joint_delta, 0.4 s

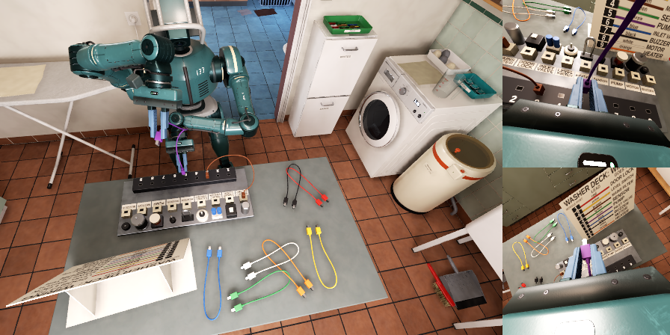R joints 137 14 -101 66 -84 99 69, 549 -117 467, 54 -24 -81, -40 -92 0, 17. L joints 74 1 -93 112 -164 104 95, 434 -96 121, 85 -10 -52, -12 -99 0, 13. Torso joints 390. Base. Camera 1042 -38 968, -53 22 -82, 29 95 6

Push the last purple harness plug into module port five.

R488518495547495484530483 L522499446489514471555487 B500500500
